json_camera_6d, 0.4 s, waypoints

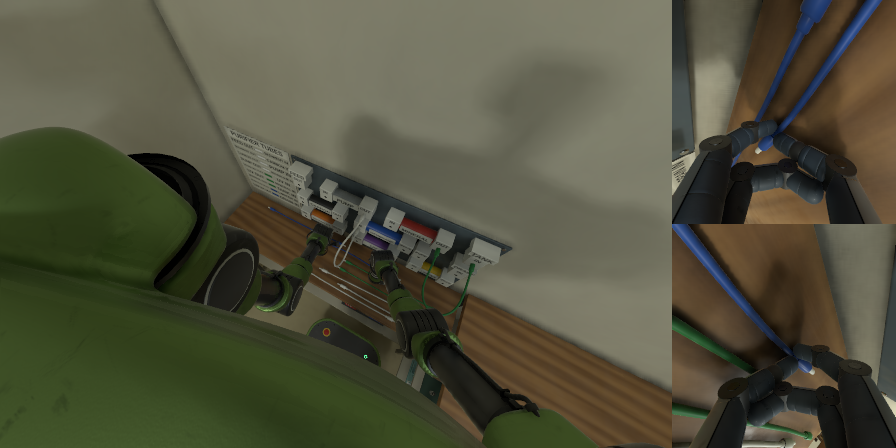R 246 252 1037, 55 32 77, 72 -65 -25, 0, tips 0 6 140, 12 18 146, -12 -19 99. L -88 87 1132, -15 -11 98, 0 99 11, 0, tips 0 -2 139, 12 -16 146, -12 21 98. Base. Camera 1795, 0 -49 -87
{"right": {"position": [0.246, 0.252, 1.037], "rotation": [-0.419, -0.693, 0.586, 0.721, -0.647, -0.249], "gripper": 0.000, "thumb": [0.000, 0.006, 0.140], "index": [0.012, 0.018, 0.146], "middle": [-0.012, -0.019, 0.099]}, "left": {"position": [-0.088, 0.087, 1.132], "rotation": [0.989, -0.016, 0.149, -0.001, 0.994, 0.110], "gripper": 0.000, "thumb": [0.000, -0.002, 0.139], "index": [0.012, -0.016, 0.146], "middle": [-0.012, 0.021, 0.098]}, "base": [0.000, 0.000, 0.000]}

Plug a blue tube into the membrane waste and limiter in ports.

{"right": {"position": [0.244, 0.250, 1.031], "rotation": [-0.426, -0.693, 0.582, 0.720, -0.649, -0.246], "gripper": 0.000, "thumb": [0.000, 0.023, 0.128], "index": [0.012, -0.012, 0.131], "middle": [-0.012, -0.022, 0.098]}, "left": {"position": [-0.088, 0.086, 1.125], "rotation": [0.989, -0.018, 0.144, 0.003, 0.994, 0.106], "gripper": 0.000, "thumb": [0.000, -0.008, 0.135], "index": [0.012, 0.012, 0.131], "middle": [-0.012, 0.022, 0.098]}, "base": [-0.001, 0.000, 0.000]}
